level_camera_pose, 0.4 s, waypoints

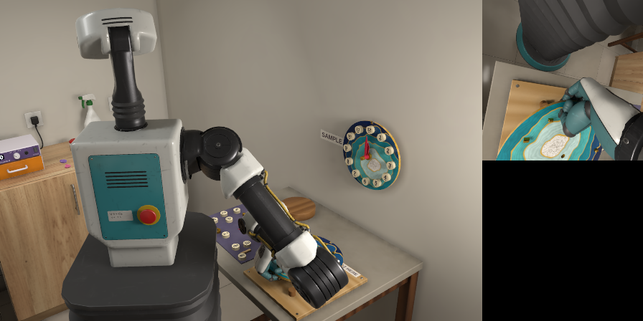R 89 864 1089, 55 81 22, -82 57 -6, 0, tips 22 43 80, 20 37 110, 5 39 111, -11 46 116, -22 38 61. Base. Camera 1729, -1 41 91, 100 4 0
R522716522555581522418557494000t500500500i500500500m500500500r500500500l500500500 B500500500

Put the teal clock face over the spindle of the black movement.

R522716522556580523419558495000t500501501i499489487m500487484r500496498l500500501
